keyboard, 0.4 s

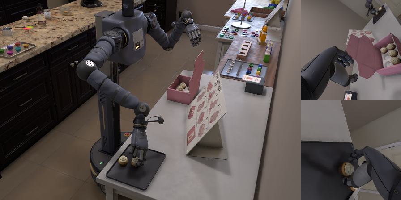R -36 922 1012, -31 94 -16, 28 -7 -96, 54, tips 15 13 124, 24 81 126, 7 81 126, -10 40 66, -22 39 59. L 298 687 1846, 34 86 -39, 9 38 92, 32, tips 15 -23 124, 21 -70 125, 4 -71 125, -12 -71 121, -28 -73 109. Base. Camera 964, 1 52 86, 100 -3 0

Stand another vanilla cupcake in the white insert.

R> f9 x15 thumb 1 5 -1 index -1 -4 -1 middle 0 -3 -1 ring 0 0 -2 little 1 0 -1
